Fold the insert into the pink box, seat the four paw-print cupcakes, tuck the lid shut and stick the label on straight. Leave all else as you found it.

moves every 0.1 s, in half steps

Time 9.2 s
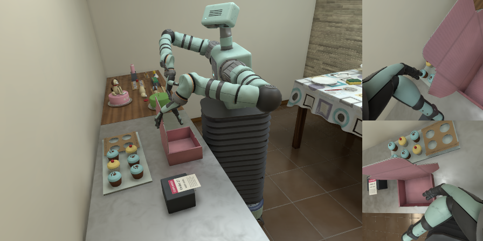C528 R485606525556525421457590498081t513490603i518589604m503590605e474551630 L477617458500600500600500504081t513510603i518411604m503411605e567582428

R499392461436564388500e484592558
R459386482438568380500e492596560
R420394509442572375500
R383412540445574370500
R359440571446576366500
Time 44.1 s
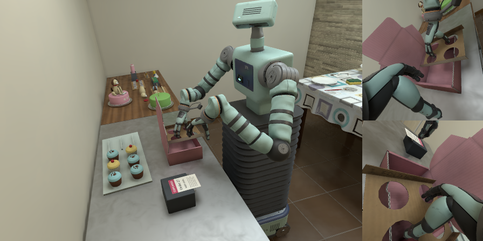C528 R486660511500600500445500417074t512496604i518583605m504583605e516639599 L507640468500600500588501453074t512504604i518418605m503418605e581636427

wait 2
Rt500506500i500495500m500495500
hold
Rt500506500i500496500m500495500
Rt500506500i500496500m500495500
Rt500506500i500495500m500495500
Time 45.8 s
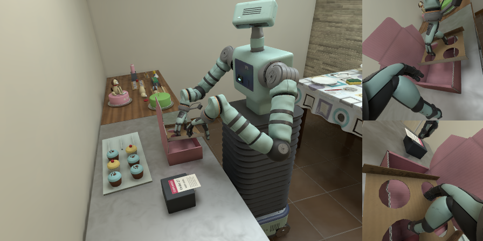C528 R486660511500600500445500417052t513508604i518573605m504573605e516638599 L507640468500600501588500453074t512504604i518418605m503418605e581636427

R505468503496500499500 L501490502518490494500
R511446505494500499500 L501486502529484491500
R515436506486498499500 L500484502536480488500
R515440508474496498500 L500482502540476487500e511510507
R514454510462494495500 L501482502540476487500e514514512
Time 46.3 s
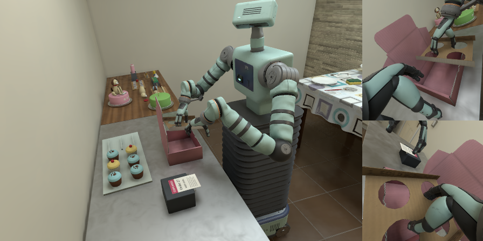C528 R489647512501599489446491416051t512509604i518573605m504571605e515637602 L507637469507595529595503468074t512504604i518418605m503417605e583637427

R512464509454494493500 L501484502540476487500
R510470511452494495500e555536538 L501484504542476487500
R508474510450494494500 L503484505542478487500
R508476508450492494500 L503484503540478487500
R508476508450492494500 L501486502540476487500
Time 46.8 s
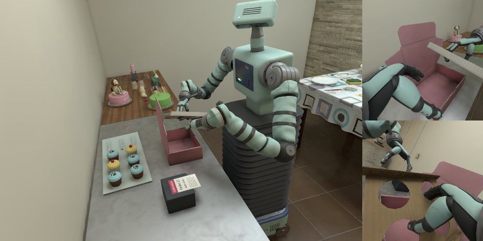C528 R492638513509584447450458424051t512509604i518573605m504571605e528645612 L507632470507575565600499491074t512504604i518418605m503417605e588640429

R509476506448492494500 L501486502540476487500e521522524
R509476506448494494500 L503486505542476487500
R508476508448494494500e549524500 L503486505542476487500
R509478506450494494500e551526485 L503486505540478487500
R507478504450494494500e551528467 L505486505540478487500
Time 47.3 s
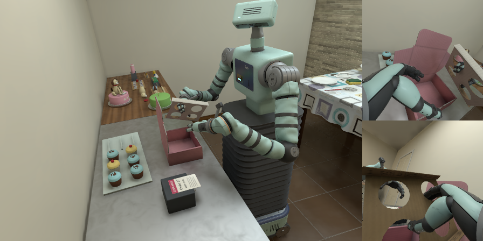C528 R494631513518550416451430448051t512509604i518573605m504571605e541651614 L507628472497544590598486510074t512504604i518418605m503417605e594646436

R507478504450494494500 L505486505540476489500
R509478504450494494500 L504486507540476489500
R510476502450494494500e541520442 L504486507542478487500
R508480502458494496500e525512455 L500488518538480489500
R505484503470496497500e517508463 L494490542529484491500
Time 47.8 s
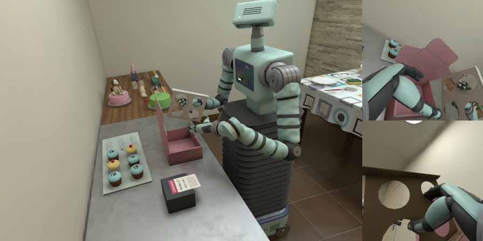C528 R496625513524511404449417478051t512509604i518573605m504571605e553657600 L507624473481512597593470522074t512504604i518418605m503417605e601651446

R503490503482498498500e510504474 L486492567520488494500e491524562
R502494500492498500500 L481494588509494496500e477524569
R501496502 L481496586502498499500
L485496564
L491496539e489502510
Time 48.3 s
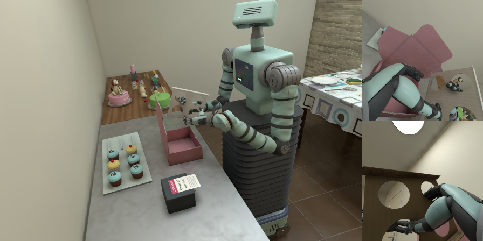C528 R496623514526500403449415487051t512509604i518573605m504571605e555657597 L502623492474500597590463524074t512504604i518418605m503417605e596657461

L498498516e497500497
hold
Rt501506500i500496500m500498500
hold
L500496508500502500500
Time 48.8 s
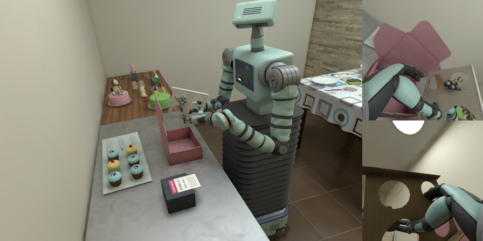C528 R496623514526500403449415487050t513509605i518572605m504571605e555657597 L501623496474500597590463524074t512504604i518418605m503417605e596656460

L496496518498506500500
L490494533494510501500
L484490550491516502500
L483490555494516501500
L485492552494512499500e460490488
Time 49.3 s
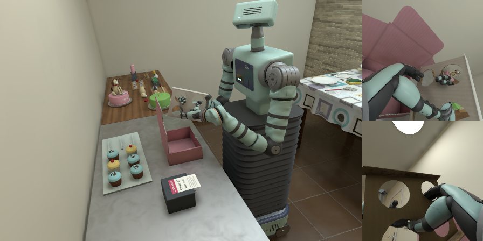C528 R496623514526500403449415487050t513509605i518572605m504571605e555657597 L499622504483504598592464517074t512504604i518418605m503417605e587655460

L492496543496508499500e471490485
L496498532
L501498523
L500498516
L500498510
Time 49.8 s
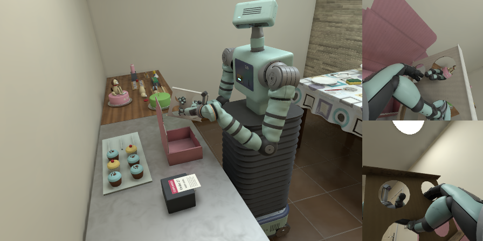C528 R497623514526500403449415487050t513509605i518572605m504571605e555657597 L497622514488507599592464514074t512504604i518418605m503417605e583654460

hold
hold
hold
Lt501494500i500506500m500505500
hold
Lt500495500i500506500m500505500
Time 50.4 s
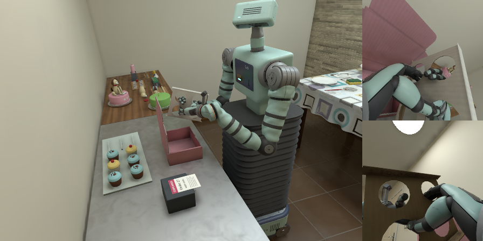C528 R496623514526500403449415487050t513509605i518572605m504571605e555657597 L496622514488507599592464514068t513501604i518421605m503420605e582655460

Lt500495500i500506500m500505500
Lt500494500i500506500m500505500
Li500506500m500505500
Lt500499500i500501500m500505500
Lm500505500
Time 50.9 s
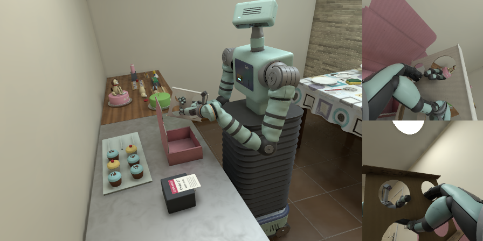C528 R496623514526500403449415487050t513509605i518572605m504571605e555657597 L496622514488507599592464514055t513495604i518428605m504428605e582655460

Lm500505500
Lt500497500i500503500m500499500
Lt500493500i500505500m500499500
hold
Lt500493500m500502500
Li500505500
hold
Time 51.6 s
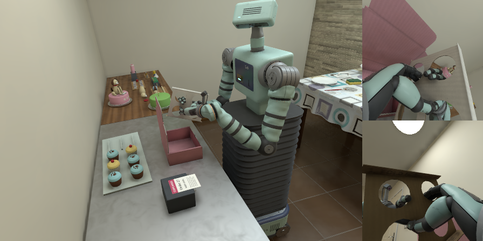C528 R496623514526500403449415487050t513509605i518572605m504571605e555657597 L496622515488507599592464514052t513494604i518429605m504430605e582655460

hold
Rt500503500i500498500m500499500
Rt500501500i500499500m500499500
Rt500499500i500501500m500501500
Rt500498500i500502500m500502500
Rt500498500i500503500m500503500
Rt500497500i500503500m500503500
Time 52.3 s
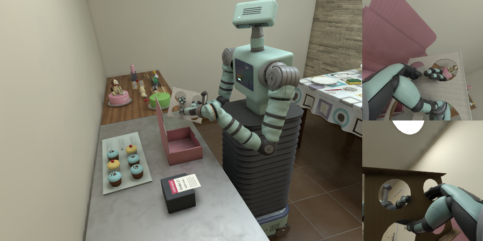C528 R496623514526500403449415487054t512507605i518574605m504572605e555657597 L496622514488507599592464514050t513493604i518430605m504431605e582655460

Rt500491500i500507500m500508500 Lt501494500i499505500m500502500
Rt500489500i500508500m500510500
hold
hold
hold
hold
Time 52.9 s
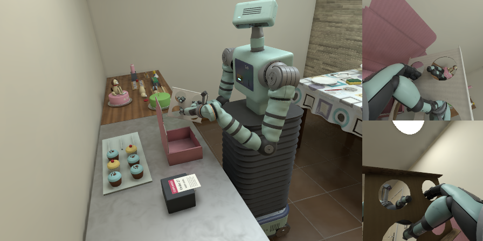C528 R496623514526500403449415487076t512495605i518583605m504583605e555657597 L496622514488507599592464514049t513492604i517430605m504432605e582655460

hold
hold
R500498508
R497498522
R492498543
R484498566
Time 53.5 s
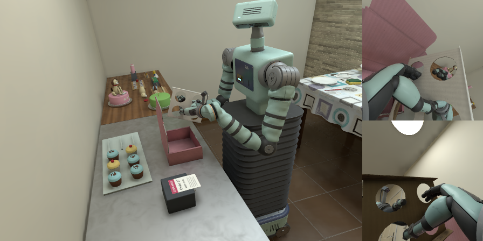C528 R495623521526500403449415486076t512495605i518583605m504583605e555657600 L496622514488506599592464514049t513492604i517430605m504432605e582655460

R479496586500500500500 L502496500497502503500
R476498601502500500500e498490553 L500496500491506504500
R477502595512502503500e498488551 L497498497482510508500
R480504575524502504500 L496500493472516514500
R485508552534504504500 L494498490465522516500
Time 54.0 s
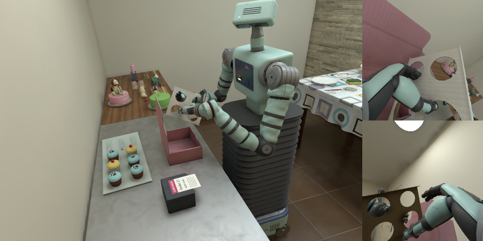C528 R488625544524513404450417476076t512495605i518583605m504583605e554654616 L496623513497523597596474509049t513492604i517430605m504432605e578652455

R492510535544506506500 L492498490461524517500
R493512527550506508500 L492498490460526519500
R494512525551506508500 L494500490460526519500e455464466
R492512523550506508500 L494500490458526519500e457464473
R493512521550506508500 L494498492458524519500
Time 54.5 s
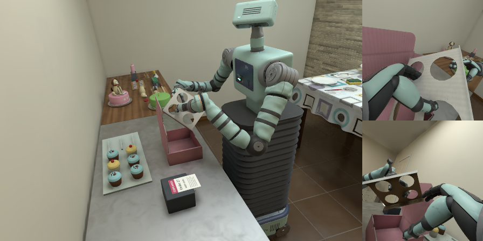C528 R485630552517557419453433443076t512495605i518583605m504583605e547642636 L493625510512558580599492492049t513492604i517430605m504432605e566642444

R495512521552506506500 L494500492460524519500
R495512521552506506500 L496502491460526519500t499494500i500505500
R495514519550504508500 L495508488458526519500
R495514519550504508500 L495520486458524519500
R493514519551506508500e458436523 L494532484460524519500
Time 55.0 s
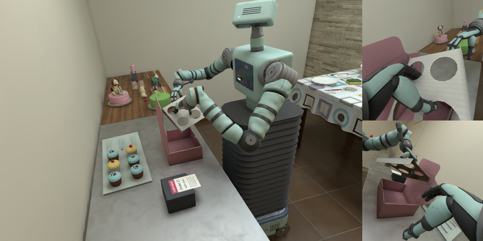C528 R483636559508589455453464420076t512495605i518583605m504583605e537622650 L491630506514586548595502469049t511492604i518430605m504432605e557632438

R493516519551506508500e456442512 L494540482460526519500
R493516519550506508500e456448504 L494546480458526519500
R494514517548506507500e456456496 L494548482458524519500
R497510514540504505500e463468491 L492548482462522520500t502494500
R498506510528504503500 L490548483467522517500
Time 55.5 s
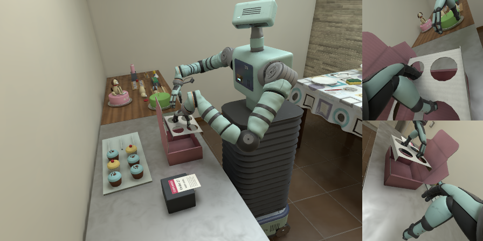C528 R481641564501600493450494414076t512495605i518583605m504583605e526609651 L489642501506599514586502449049t512492604i518430605m504432605e555632438

R501502506516502502500 L489544485474516512500
L490536489484508508500
L493522494493504504500e503510511
L497506497498502501500e500506508
hold
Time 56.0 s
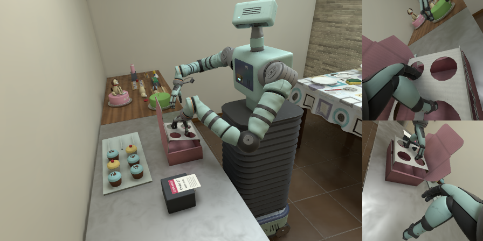C528 R480642566500600500449500414076t512495605i518583605m504583605e525608650 L486651498500600500581500441049t513493604i518430605m504432605e557634440

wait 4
R503496497 L504496499
hold
L502498499
hold
hold
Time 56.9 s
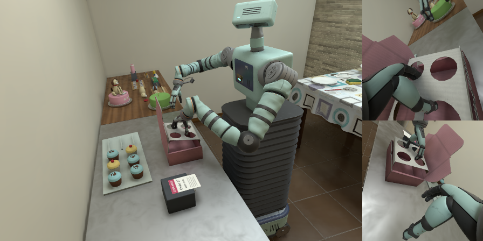C528 R480642565500600499449500414076t512495605i518583605m504583605e524608650 L486651498500600500581500441049t513493604i518430605m504432605e557634440

L500500498501500496500
L497504497502498490500
L491508496504496484500
L489512493505496481500
L491518494504498482500
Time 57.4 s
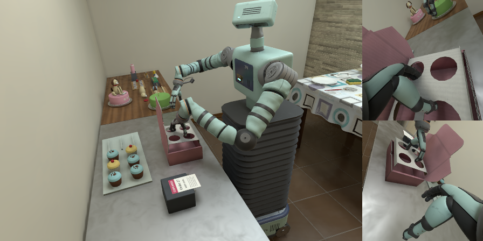C528 R480642565500600499449500414076t512495605i518583605m504583605e524608650 L484654497512599503582491443049t513493604i518430605m504432605e554632441

L495520497503498486500
L499522498
L500526498
L502532499
L502538499
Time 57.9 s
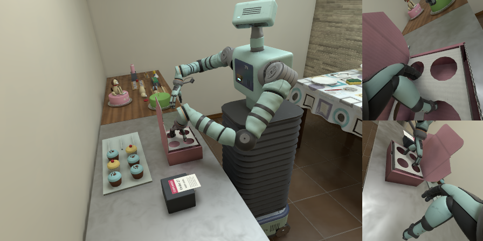C528 R480642565500600499449500414076t512495605i518583605m504583605e524608650 L483662497517598504582488444049t513493604i518430605m504432605e554633443

L502544499
L502548499
L502540499
L502530499
L502520500
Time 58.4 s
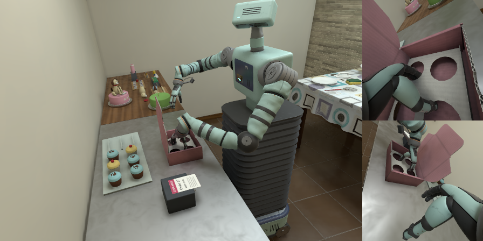C528 R480642565500600499449500414076t512495605i518583605m504583605e524608650 L483674497517598504582488444049t513493604i518430605m504432605e557637445

L502510500
hold
L502498499
Le501504506
hold
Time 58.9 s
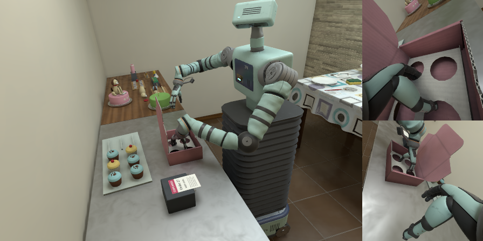C528 R480642565500600499449500414076t512495605i518583605m504583605e524608650 L483675497517599504582488444049t513493604i518430605m504433605e558638446

hold
Lt500495500i500503500
Lt500498500i500501500
Lt500501500i500499500m500499500
Lt500502500i500499500m500498500
Lt500502500i500498500m500497500
Lt500502500i500498500m500496500
Lt500505500i500495500m500491500
Lt500510500i500490500m500484500
Lt500507500m500484499
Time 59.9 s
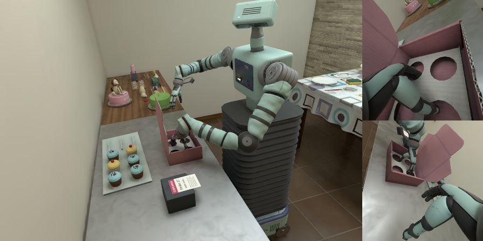C528 R480642565500600499449500414076t512495605i518583605m504583605e524608650 L483674497517599504582489444064t512500605i518423605m504425605e558638446

Li500495500m500486499
Lm500490499
hold
Lm500497500
Lm500499501
Lm499500501
L502498500m499501501
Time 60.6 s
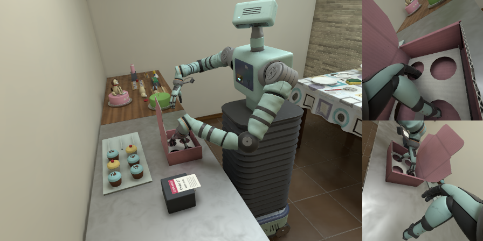C528 R480642565500600499449500414076t512495605i518583605m504583605e524608650 L483674497516599504582489444075t512503605i518418605m503413605e558638446

L502494499m499502501
L502480499m500502501
L502460499m500503500
L503432497m501503500
L504414491
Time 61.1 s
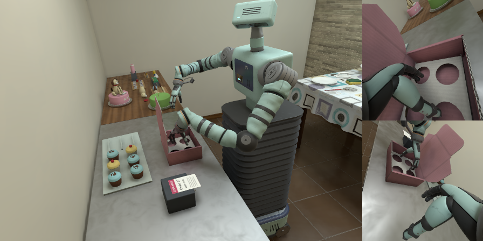C528 R480642565500600499449500414076t512495605i518583605m504583605e524608650 L483664496516599504582489444074t512503605i518418605m503417605e556635444

L510418465
L515432438m500501500
L520454410e525476446
L523474388e542484444
L527484379e551482442
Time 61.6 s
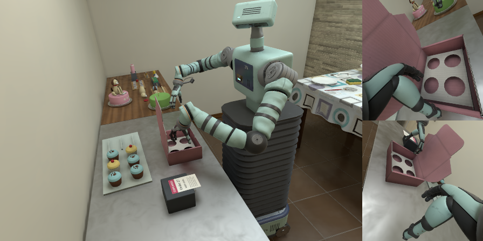C528 R480642565500600499449500414076t512495605i518583605m504583605e524608650 L488651474516599504582489444073t512503605i518418605m504418605e560628430

L528486377e552478447
L526486377500498500500e551478452
L526486377500494500500e547478460
L523490378498486501500e547482466
L519494377495476505500e548486472
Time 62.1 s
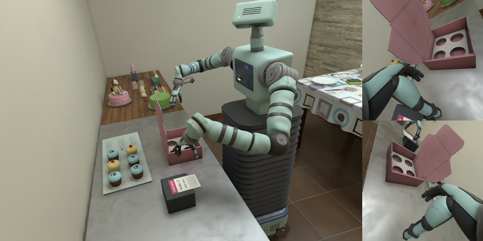C528 R480642565500600499449500414076t512495605i518583605m504583605e524608650 L494648443515599505585490448073t512503605i518418605m504418605e575622418

L517498377494468509500e548492479
L515498378492464508500e545494484
L515500378492460508500e538496489
L515502378491460510500e533498491
L514500382493462511500e524498495
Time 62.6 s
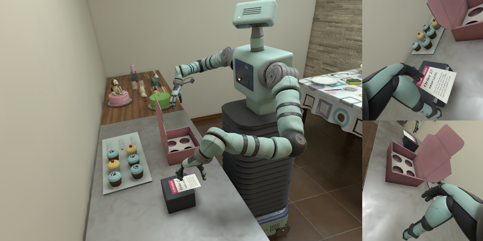C528 R480642565500600499449500414076t512495605i518583605m504583605e524608650 L498648406504600503599496483073t512503605i518418605m504418605e587621413

L512500392494464509500
L509500420494472507500
L506500450495482505500
L504498476
hold
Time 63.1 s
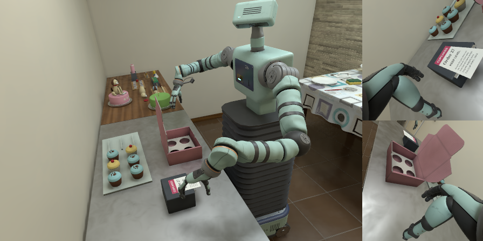C528 R480642565500600500449500414076t512495605i518583605m504583605e524608650 L499649389500600500600500501073t512503605i518418605m504418605e589620412

hold
hold
hold
L500498502
L499498504
hold
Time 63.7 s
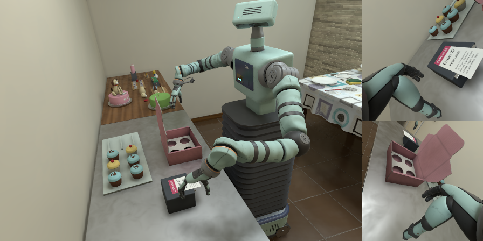C528 R480642565500600500449500414076t512495605i518583605m504583605e524608650 L499649390500600500600500501073t512503605i518418605m504418605e589620412

hold
L501496502
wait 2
B499502494
B498507483
L504496501500498500500 B496512471
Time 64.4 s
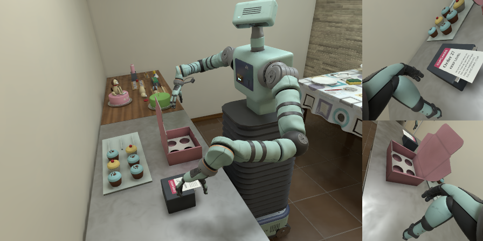C528 R481642567501600499447500415076t512495605i518583605m504583605e528608651 L496649392500600500600500499073t512503605i518418605m504418605e587620411

L505498497 B495516461
B494520451
B493524442
B492527435
B491529429
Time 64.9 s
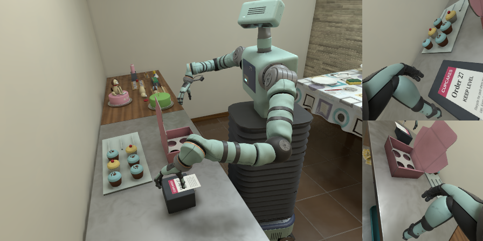C528 R493642576500600499434500425076t512495605i518583605m504583605e557608651 L478649401500600500598500483073t512503605i518418605m504418605e568620404

B491531425
B491532424
B491532424
B492531425
B492529429
